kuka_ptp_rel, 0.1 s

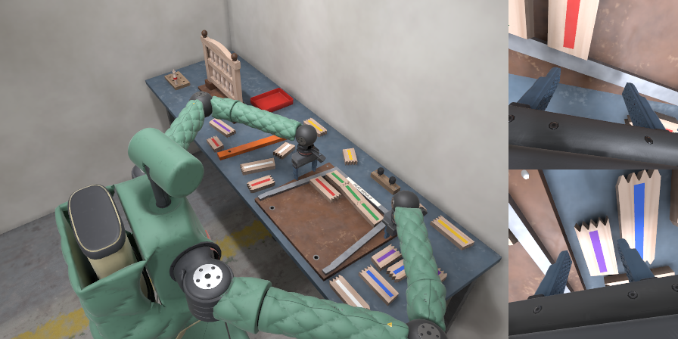R joints 89 49 -94 104 -93 85 -128, 781 -243 820, 0 0 -100, 5 -100 0, 63. L joints 83 53 -87 114 84 -89 -27, 712 236 817, 1 0 -100, -100 -4 -1, 84. Torso joints 537. Camera -50 -843 2068, 32 66 -68, 88 -48 -6

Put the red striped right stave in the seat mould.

L: PTP_REL {A1 -0.44, A2 3.18, A3 0.29, A4 1.43, A5 -0.08, A6 0.30, A7 -1.89}
